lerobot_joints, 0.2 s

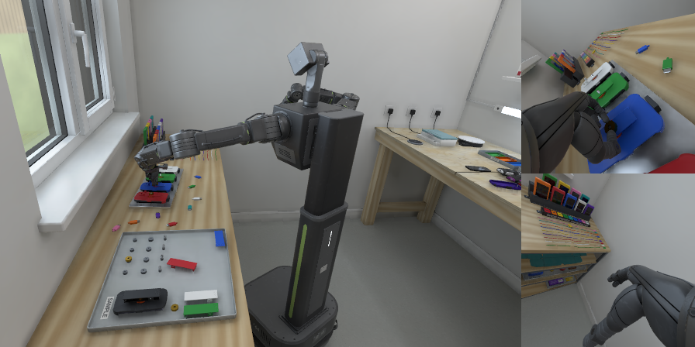R joints 101 73 -90 126 69 -75 56, 480 -266 1083, 0 -1 -100, 100 0 0, 81, tips 13 -11 103, 20 90 104, 5 89 105, -8 34 55, -18 33 50. L joints 64 73 -90 70 126 -39 -60, 510 478 845, 0 0 -100, -84 55 1, 8, tips 14 -25 90, 15 -53 92, 6 -37 60, -8 -35 54, -18 -33 49. Torso joints 739. Base. Camera -749 980 1525, 67 -62 -42, -65 -76 8
{"right_j1.pos": 101.4, "right_j2.pos": 72.5, "right_j3.pos": -90.3, "right_j4.pos": 125.8, "right_j5.pos": 68.6, "right_j6.pos": -74.9, "right_j7.pos": 55.8, "right_grip.pos": 100, "right_thumb_x.pos": 12.7, "right_thumb_y.pos": -10.7, "right_thumb_z.pos": 103.2, "right_index_x.pos": 20.0, "right_index_y.pos": 89.6, "right_index_z.pos": 103.9, "right_middle_x.pos": 5.1, "right_middle_y.pos": 89.1, "right_middle_z.pos": 105.0, "right_ring_x.pos": -8.0, "right_ring_y.pos": 34.2, "right_ring_z.pos": 55.2, "right_little_x.pos": -18.0, "right_little_y.pos": 32.9, "right_little_z.pos": 50.2, "left_j1.pos": 64.1, "left_j2.pos": 73.2, "left_j3.pos": -89.9, "left_j4.pos": 69.9, "left_j5.pos": 126.5, "left_j6.pos": -38.8, "left_j7.pos": -59.6, "left_grip.pos": 10, "left_thumb_x.pos": 14.4, "left_thumb_y.pos": -24.8, "left_thumb_z.pos": 90.4, "left_index_x.pos": 14.6, "left_index_y.pos": -53.3, "left_index_z.pos": 92.2, "left_middle_x.pos": 5.6, "left_middle_y.pos": -37.3, "left_middle_z.pos": 59.8, "left_ring_x.pos": -8.5, "left_ring_y.pos": -34.7, "left_ring_z.pos": 54.1, "left_little_x.pos": -18.2, "left_little_y.pos": -33.2, "left_little_z.pos": 48.7, "t1.pos": 739.3, "forward.pos": 0.0, "left.pos": 0.0, "turn_left.pos": 0.0}

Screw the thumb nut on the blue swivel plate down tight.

{"right_j1.pos": 101.4, "right_j2.pos": 72.4, "right_j3.pos": -90.3, "right_j4.pos": 125.7, "right_j5.pos": 68.6, "right_j6.pos": -74.9, "right_j7.pos": 55.8, "right_grip.pos": 99, "right_thumb_x.pos": 12.7, "right_thumb_y.pos": -10.8, "right_thumb_z.pos": 103.3, "right_index_x.pos": 19.9, "right_index_y.pos": 89.5, "right_index_z.pos": 103.9, "right_middle_x.pos": 5.0, "right_middle_y.pos": 89.3, "right_middle_z.pos": 104.9, "right_ring_x.pos": -8.0, "right_ring_y.pos": 34.4, "right_ring_z.pos": 54.5, "right_little_x.pos": -17.9, "right_little_y.pos": 32.9, "right_little_z.pos": 49.6, "left_j1.pos": 64.0, "left_j2.pos": 73.0, "left_j3.pos": -89.9, "left_j4.pos": 69.6, "left_j5.pos": 126.7, "left_j6.pos": -38.8, "left_j7.pos": -59.9, "left_grip.pos": 0, "left_thumb_x.pos": 11.4, "left_thumb_y.pos": -31.3, "left_thumb_z.pos": 88.4, "left_index_x.pos": 18.2, "left_index_y.pos": -46.3, "left_index_z.pos": 89.2, "left_middle_x.pos": 5.5, "left_middle_y.pos": -37.3, "left_middle_z.pos": 59.9, "left_ring_x.pos": -8.5, "left_ring_y.pos": -34.7, "left_ring_z.pos": 54.1, "left_little_x.pos": -18.0, "left_little_y.pos": -33.2, "left_little_z.pos": 48.8, "t1.pos": 739.2, "forward.pos": -0.3, "left.pos": -0.1, "turn_left.pos": 0.0}
